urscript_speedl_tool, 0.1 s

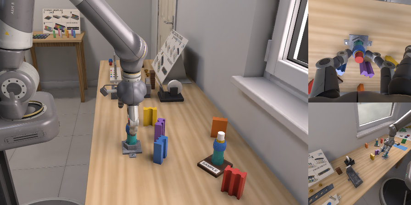R -69 457 815, -1 100 6, -18 -6 98, 39, tips 0 -35 175, 30 125 157, 0 27 178, -30 125 157. Base. Camera 557, 1 41 91, 100 -2 0

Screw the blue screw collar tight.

speedl(in_tool([0.000, 0.000, 0.000, 0.00, 0.00, 0.00]), a=5)
rq_move(222)
set_thumb([0.000, 0.079, -0.030])
set_index([0.000, -0.040, 0.030])
set_middle([0.000, -0.100, -0.047])
set_ring([0.000, -0.030, 0.030])
set_base([0.000, 0.000, 0.00])
